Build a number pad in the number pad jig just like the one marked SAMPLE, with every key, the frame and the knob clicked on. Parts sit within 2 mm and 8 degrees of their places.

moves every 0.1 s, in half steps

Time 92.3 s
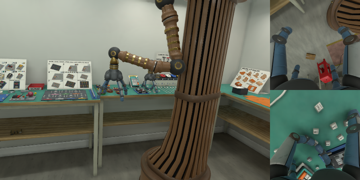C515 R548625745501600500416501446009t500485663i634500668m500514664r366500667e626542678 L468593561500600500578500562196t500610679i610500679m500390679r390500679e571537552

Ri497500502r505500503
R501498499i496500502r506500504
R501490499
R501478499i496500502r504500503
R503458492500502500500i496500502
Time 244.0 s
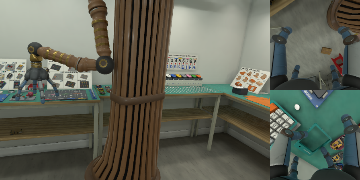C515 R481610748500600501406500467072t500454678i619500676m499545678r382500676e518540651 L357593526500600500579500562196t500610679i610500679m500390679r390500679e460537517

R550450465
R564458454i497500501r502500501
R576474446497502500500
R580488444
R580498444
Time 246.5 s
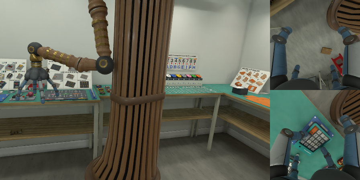C515 R526613715500600500404500471072t500454678i616500677m500545678r384500677e533544612 L357593526500600500579500562196t500610679i610500679m500390679r390500679e460537517

R501510499
R501508499
R500506500
R500504500
R501502499
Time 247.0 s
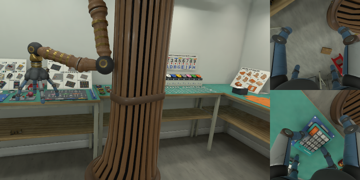C515 R526615715500600500404500471072t500454678i616500677m500545678r384500677e533544612 L357593526500600500579500562196t500610679i610500679m500390679r390500679e460537517

R501502499
hold
hold
R501502499
R501506499
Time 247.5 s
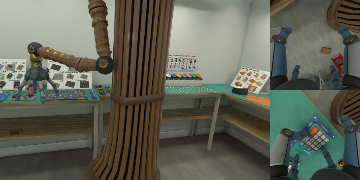C515 R526616715500600500404500471072t500454678i616500677m500545678r384500677e533544612 L357593526500600500579500562196t500610679i610500679m500390679r390500679e460537517

R501506499
R501508499
hold
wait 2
R501504499497500500500t500507498m501491497
R501500499t500502499m500497499
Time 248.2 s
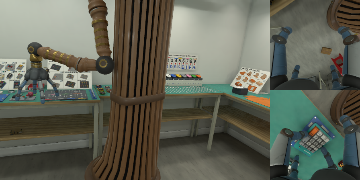C515 R526616715500600500404500471072t500454678i616500677m500546678r384500677e533544612 L357593526500600500579500562196t500610679i610500679m500390679r390500679e460537517

R501498499t500499501m500501501
R501494499t500498501m500502501
R501484499t500497501m500503501
R501476499t500496501i506500497m500504501r494500497
R501468499t500495500i516500491m500505500r483500491
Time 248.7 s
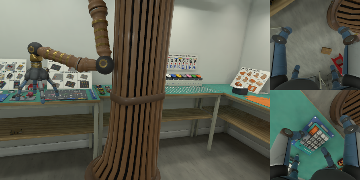C515 R526614715500600499404500471076t500452679i616500677m500547679r384500677e533544612 L357593526500600500579500562196t500610679i610500679m500390679r390500679e460537517

R501464499t500497500i517500491m500504500r480500489
R500476500i517500490r482500488
Ri514500490r487500490
Ri512500490r490500492
Ri509500493r492500494
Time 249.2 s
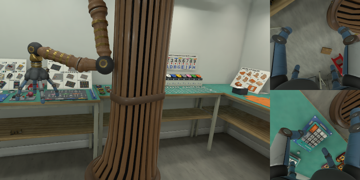C515 R526608715500600499404500471084t500448679i638500664m500552679r361500663e533544612 L357593526500600500579500562196t500610679i610500679m500390679r390500679e460537517

R497498503500498500500t500497500m500503500
R481488521500494503500t500492500i503500498m500509500
R463478545498488507500t500487500m500514500r499500499
R445482567493474515500t500484500m500517500r498500498
R434494581490464521500t500485500m500516500
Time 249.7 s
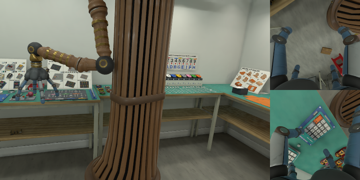C515 R518605724494600497409493460109t500436679i646500657m500564679r356500659e531544624 L357593526500600500579500562196t500610679i610500679m500390679r390500679e460537517

R435506583490464521500
R444516571491470517500t500495500r497500497
R460524548496484510500
R476526527499494504500
R490516510
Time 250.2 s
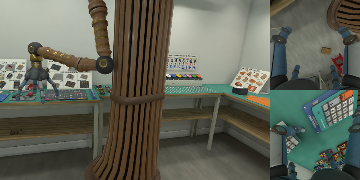C515 R504610741483598486421478442129t500426679i646500657m500575679r356500660e524542647 L357593527500600500579500562196t500610679i610500679m500390679r390500679e460537517

hold
hold
hold
hold
hold
hold
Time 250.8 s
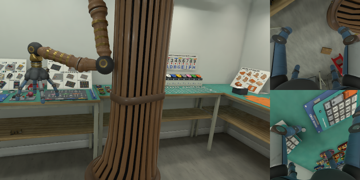C515 R503611742483598487421479442129t500426679i646500657m500575679r356500660e524542647 L357593526500600500579500562196t500610679i610500679m500390679r390500679e460537517

R500510500
R500522500503502500500
R500524500
R500520497
R501512499
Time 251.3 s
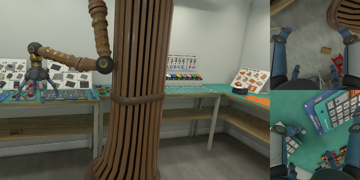C515 R503616742483598488421479442129t500426679i646500657m500575679r356500660e524542647 L357593526500600500579500562196t500610679i610500679m500390679r390500679e460537517

R500508497
R493504496
R485502490
R478500488
R473500487
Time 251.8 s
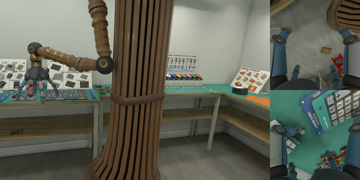C515 R500617740483598488421480442129t500426679i646500657m500575679r356500660e524542645 L357593526500600500579500562196t500610679i610500679m500390679r390500679e460537517

R472498485
R471498484
R469498485
R469498485
R472500485
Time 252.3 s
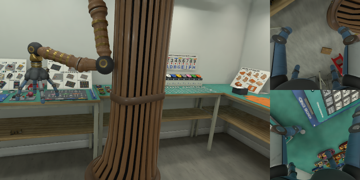C515 R491617737483598488421480442129t500426679i646500657m500575679r356500660e524542643 L357593526500600500579500562196t500610679i610500679m500390679r390500679e460537517

R473500487
R478498488
R482498490
R493496493
R503490500
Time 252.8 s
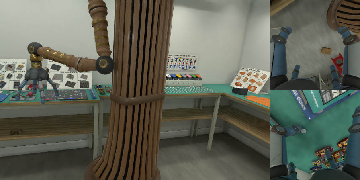C515 R486617734483598488421480442129t500426679i646500657m500575679r356500660e523543642 L357593526500600500579500562196t500610679i610500679m500390679r390500679e460537517

R507480502
R506474503
R504482501
R501492499
hold
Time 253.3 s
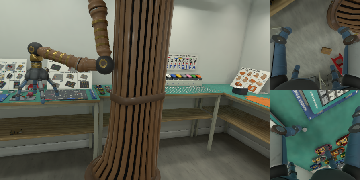C515 R487613735483598488421480442129t500426679i646500657m500575679r356500660e523543642 L357593526500600500579500562196t500610679i610500679m500390679r390500679e460537517

hold
R518494516503512494500t500503500m500497500r498500498
R535492530507526487500t500508500m500492500
R538506533510538479500t500512500m500488500
R532524527510544476500t500512500m500488500r497500497
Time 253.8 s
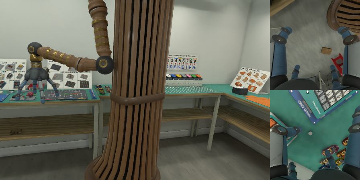C515 R493613740491599495410489457116t500433679i646500657m500568679r357500661e523543642 L357593526500600500579500562196t500610679i610500679m500390679r390500679e460537517

R521534519509534480500t500512500m500488500
R511536509506520489500t500512500m500488500
R506524500t500512500m500488500
Rt500513497m500488500
R501498499501500499500t500513492m500488495
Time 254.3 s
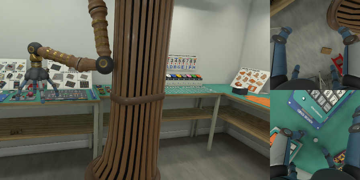C515 R496620743500600499404500474083t500450679i646500657m500552679r358500661e523542643 L357593526500600500579500562196t500610679i610500679m500390679r390500679e460537517

Rt500511489m500488490
Rt500510487m500489487
Rt500511491m500488488
Rt500509495m500488493
Rm500489497
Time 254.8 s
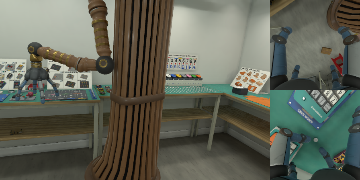C515 R496620743500600500404500474043t500470663i646500657m500532664r358500661e522542643 L357593526500600500579500562196t500610679i610500679m500390679r390500679e460537517

Rt500503500m500494499
Rt500502500m500496500
Rt500503500
Rt500494502i499500500m500496498
Rt500500497i497500503m500488492r499500499
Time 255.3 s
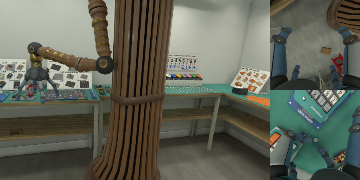C515 R496620743500600500404500474032t500474663i646500657m500525663r358500661e522542643 L357593526500600500579500562196t500610679i610500679m500390679r390500679e460537517

Rt500502500i500500499m500501500r495500496
Rt500505499i501500499m500503502
Rr495500496
Ri505500496
Ri505500496
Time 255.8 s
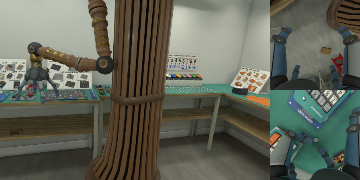C515 R496620743500600500404500474030t500475663i642500661m500524663r355500659e522542643 L357593526500600500579500562196t500610679i610500679m500390679r390500679e460537517

hold
Ri500500499
hold
Ri502500498
R501500499
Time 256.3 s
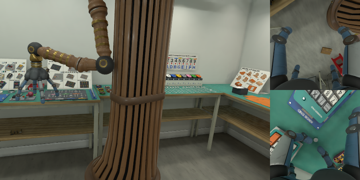C515 R496620743500600500404500474030t500475663i642500661m500524663r354500658e522542643 L357593526500600500579500562196t500610679i610500679m500390679r390500679e460537517

R506510494i505500496
R507518490i504500496
R506516492501500501500i502500498
R503512497
R501508499
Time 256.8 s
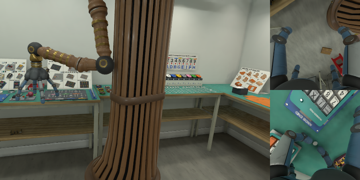C515 R497624742500600500404500474030t500475663i646500657m500524663r354500658e523543641 L357593526500600500579500562196t500610679i610500679m500390679r390500679e460537517

R500506500
R501504499
hold
R501498499
hold
Rt500503500m500497500
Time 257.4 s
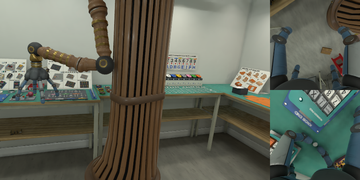C515 R497625742500600500404500474030t500475663i646500657m500524663r354500657e523543641 L357593526500600500579500562196t500610679i610500679m500390679r390500679e460537517

Rt500505500m500495500
hold
Rt500505500m500495500
Rt500505500m500495500
Rt500505500m500495500
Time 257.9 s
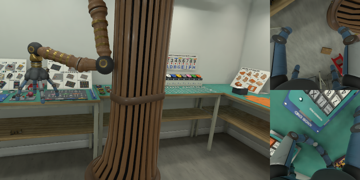C515 R497625742500600500404500474017t500482663i646500657m500518663r354500657e523543641 L357593526500600500579500562196t500610679i610500679m500390679r390500679e460537517

Rt500505500m500495500
Rt500502500m500498500
Rt500501498i498500502m500497497r502500502
Rt500502497i493500506m500495496r506500505
Rt500503497m500494496r507500506
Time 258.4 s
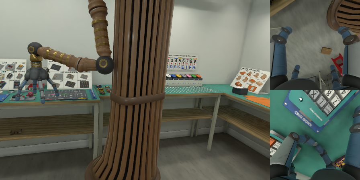C515 R497625742500600500404500474011t500485662i644500659m500515662r356500659e523543641 L357593526500600500579500562196t500610679i610500679m500390679r390500679e460537517

Rt500503499i492500506m500496498r507500506
Ri492500506r508500506
Ri492500506m500496498
Ri492500505r503500502
Ri494500504r504500502
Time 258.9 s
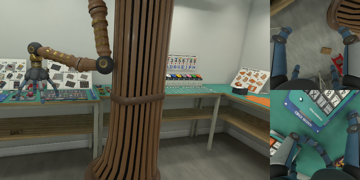C515 R497624742500600500404500474011t500485663i632500668m500515663r366500667e523543641 L357593526500600500579500562196t500610679i610500679m500390679r390500679e460537517

Ri496500503r504500503
R501500499i497500502r505500503
R501492499r505500503
R501480496i499500500r502500501
R503462483i499500500r502500501
